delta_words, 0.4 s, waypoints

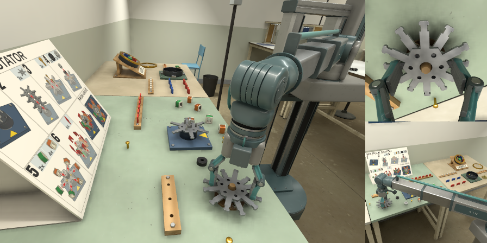R 131 319 317, 0 100 0, 93 0 -37, 73. Camera 1204, 3 47 88, 100 -7 0

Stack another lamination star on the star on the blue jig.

R right 0 tipaway 0 close 14
